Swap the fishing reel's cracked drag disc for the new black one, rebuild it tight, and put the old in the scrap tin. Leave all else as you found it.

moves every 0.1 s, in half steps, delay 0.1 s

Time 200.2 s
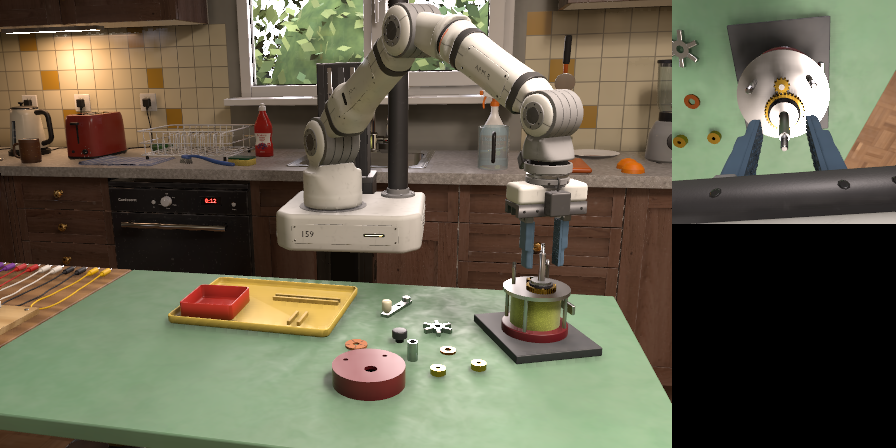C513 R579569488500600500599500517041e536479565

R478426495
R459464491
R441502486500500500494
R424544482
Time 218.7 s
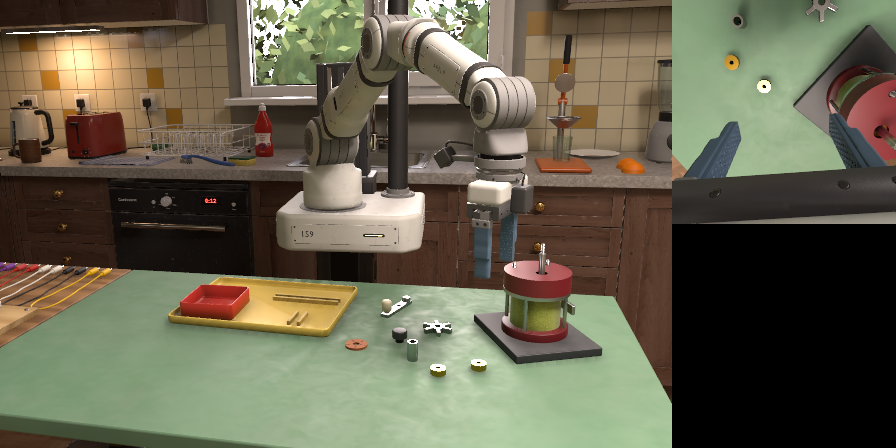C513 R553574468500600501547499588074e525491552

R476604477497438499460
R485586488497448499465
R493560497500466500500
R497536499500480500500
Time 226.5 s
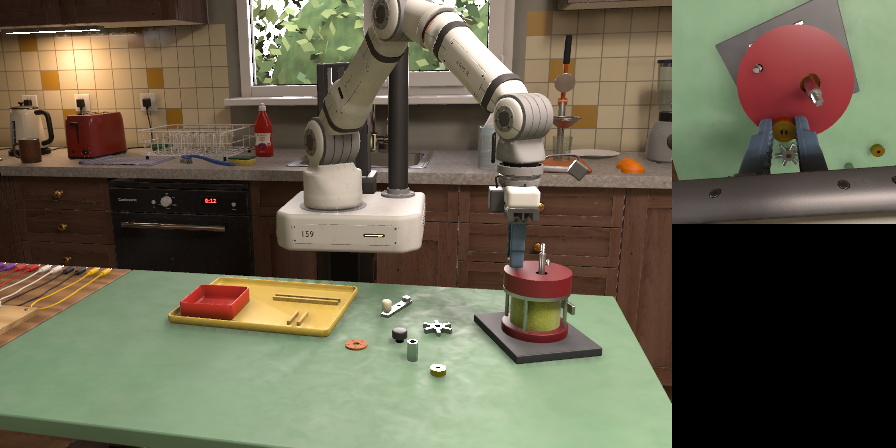C513 R570575496500600500466500406020e532474568

R499498498498612501500
R499498498498574501500
hold
R499498498500506500500
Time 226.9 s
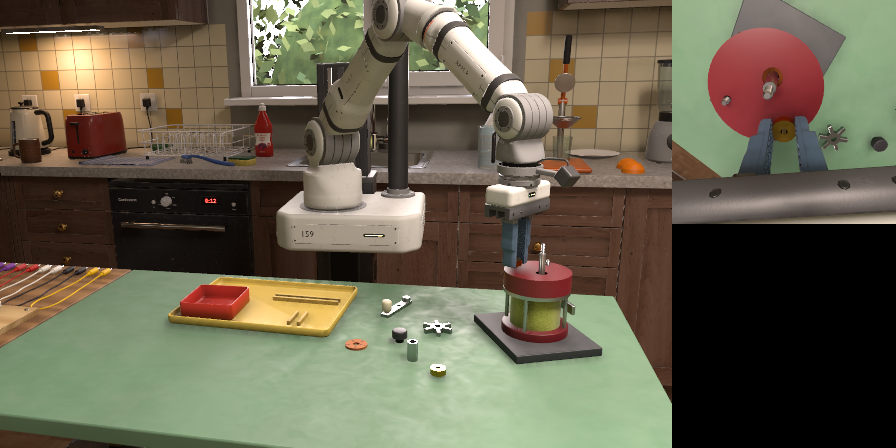C513 R570575496500600500422500437020e532474568

hold
hold
R499498498500498500510
hold
hold
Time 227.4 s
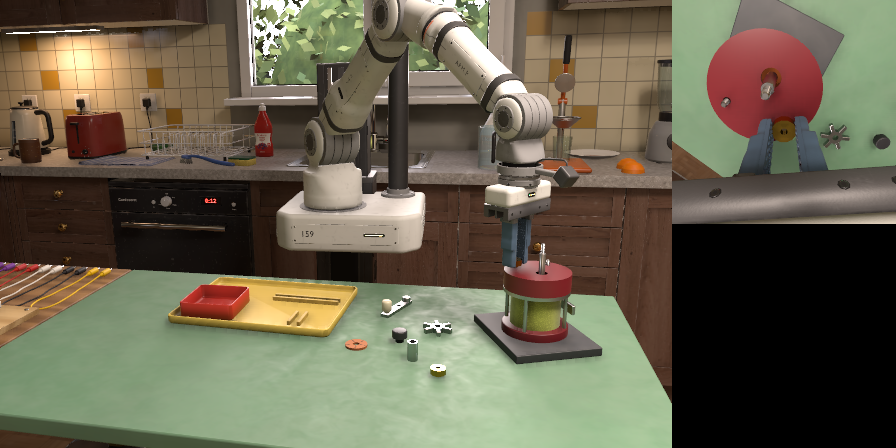C513 R570575496500600500422500437021e532474568

hold
R499500503500492500500
R499500503500452500500
R501500502500408500500
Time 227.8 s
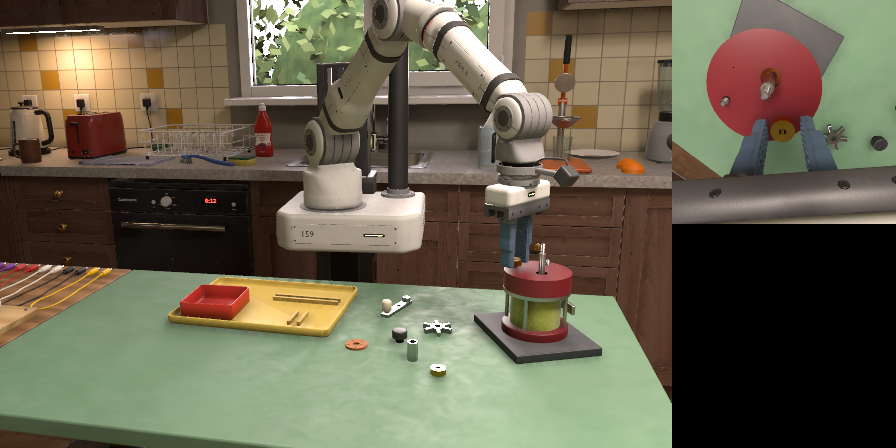C513 R570575496500600500430500428030e532474568

R500500500500382500500
R500500500500378500500
R500500500500378500500
R500500500500378500500
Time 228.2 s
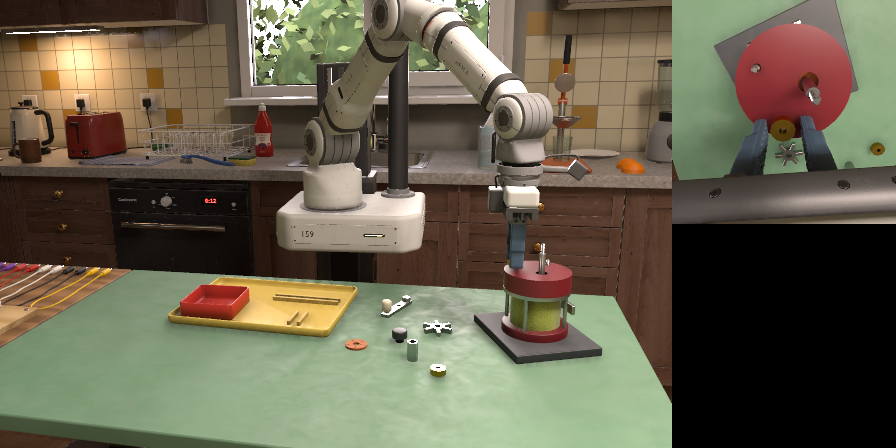C513 R570575496500600500506500400030e532474568

R500500500500378500500
R500500500502378499500
R500498500502378499500
R500500500500378500500
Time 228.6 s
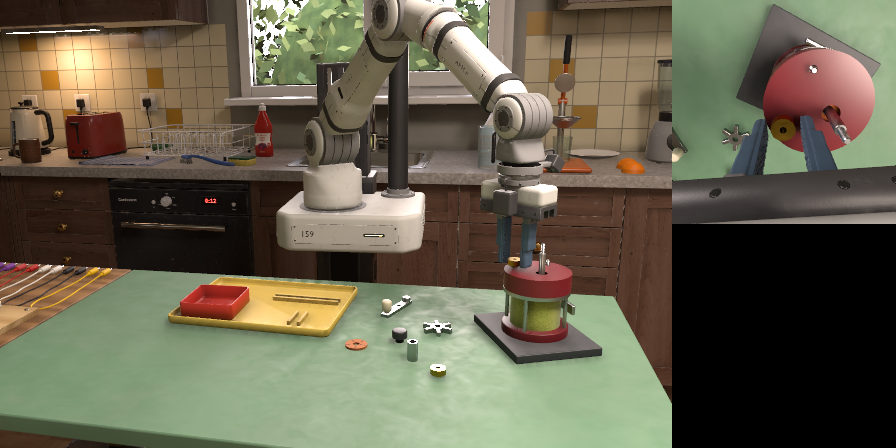C513 R570575496500600500579500439030e532474568

R501500502500378500500
R499500503500376500500
R500498500500376500500
R500498500500378500500
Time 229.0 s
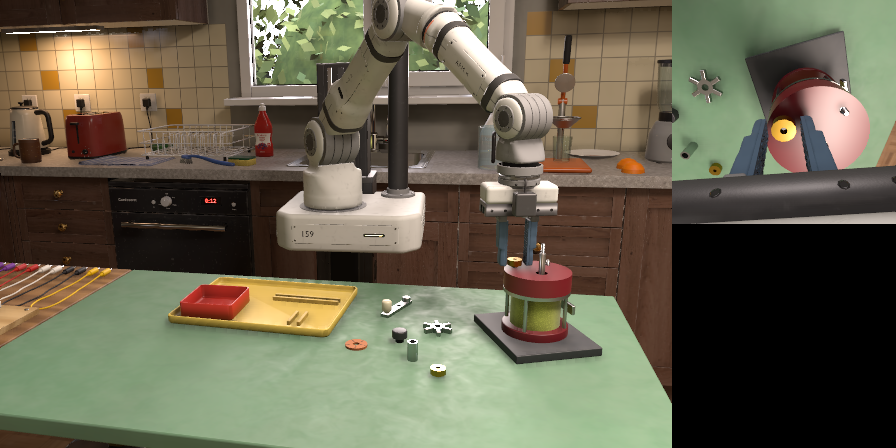C513 R570575496500600500598500521030e532474569

R500500500500378500500
R500500500500378500500
R500500500500378500500
R500500500501378502500
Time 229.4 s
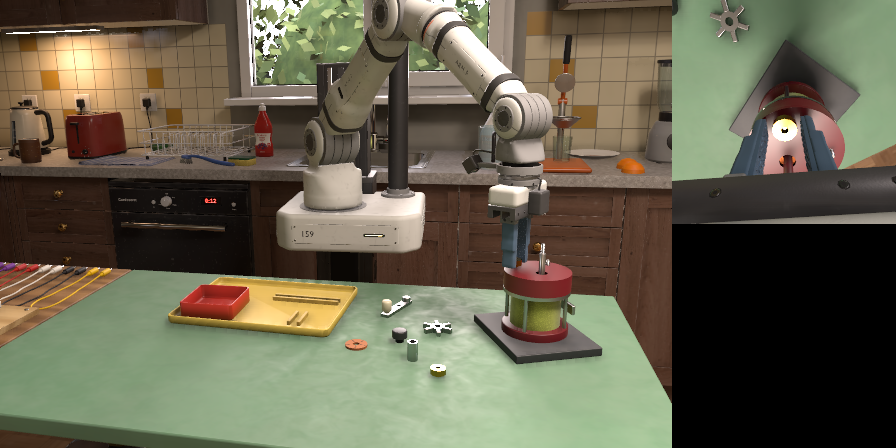C513 R570575496500600500549500587030e532474569

R500500500501378502500
R500500500500378500500
R498498501502378499500
R498498501502386499470
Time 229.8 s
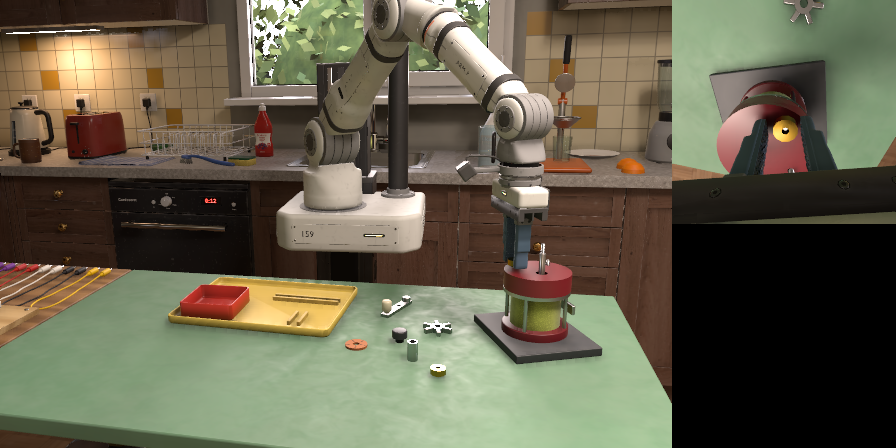C513 R570575496500600500466500594030e532474568

R500500500500424500500
hold
hold
R500498500500500500500
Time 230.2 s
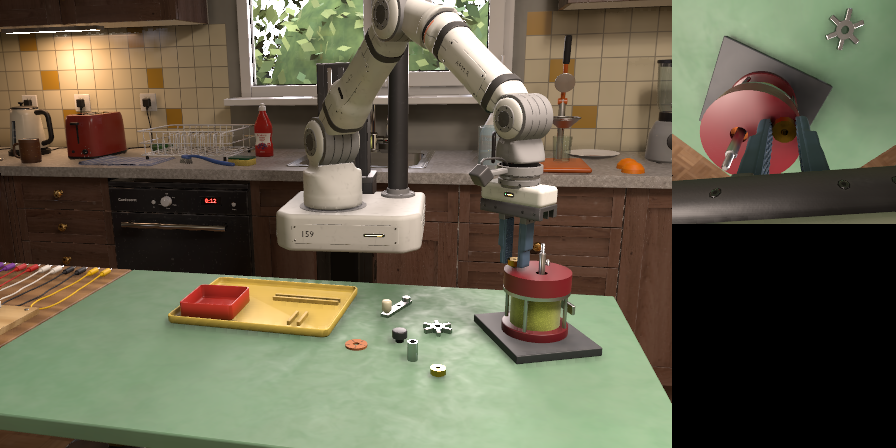C513 R570575496500600500437500578021e532474568

hold
R502498499500508500500
R502498499500548500500
R502498499500592500500
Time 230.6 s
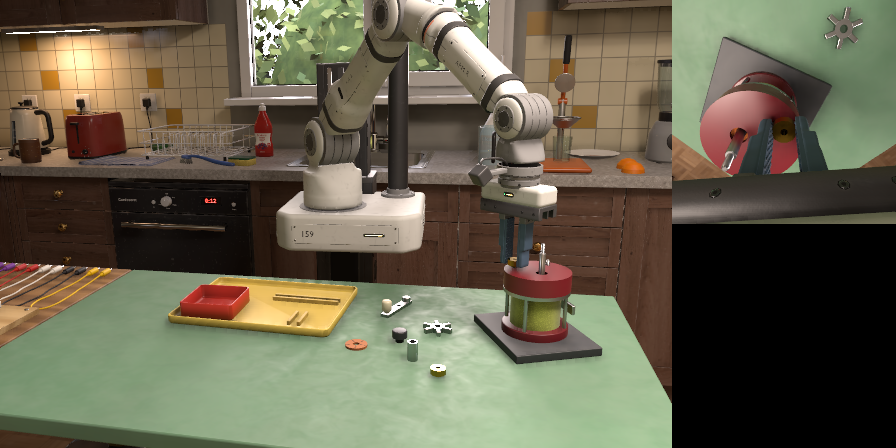C513 R570576496500600500446500584020e532474568

R502498499500618500500
R502498499500622500500
R502498499498624501500
R502498499498624501500
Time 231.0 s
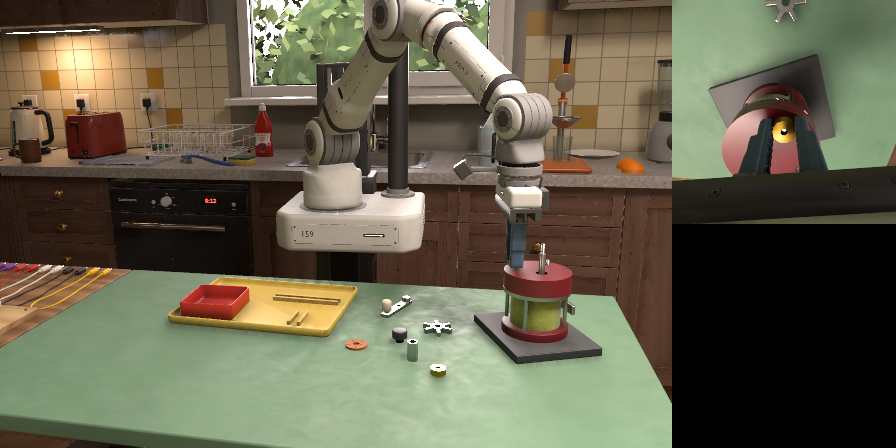C513 R570576496500600500526500597020e532474568

R502498499498624501500
R502498499498624501500
R501498497498624501500
R501498497498624501500
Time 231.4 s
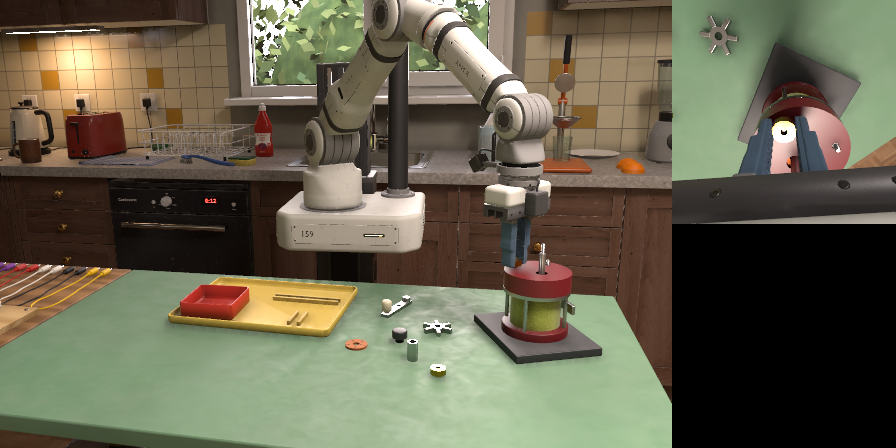C513 R570576496500600501590500544020e532474568

R501498497498624501500
R501498497498624501500
R501498497498624501500
R501498497498624501500
